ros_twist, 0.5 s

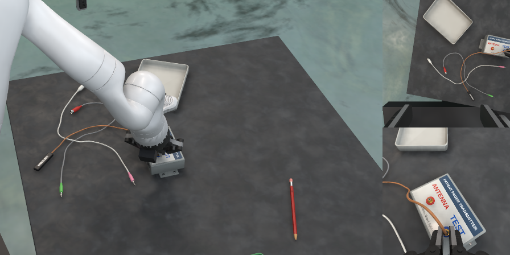R 523 -228 911, 33 38 -86, 76 -66 0, 8. L 458 39 1180, 0 0 -100, 0 -100 0, 85. Camera 37 -1129 1903, 40 63 -67, 86 -51 4

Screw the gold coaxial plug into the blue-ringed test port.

right_twist: {linear: {x: 0.007, y: -0.004, z: 0.000}, angular: {x: 0.00, y: -0.01, z: 0.69}}
right_gripper: {position: 0.023}
left_twist: {linear: {x: 0.000, y: 0.000, z: 0.000}, angular: {x: 0.00, y: 0.00, z: 0.00}}
left_gripper: {position: 0.085}
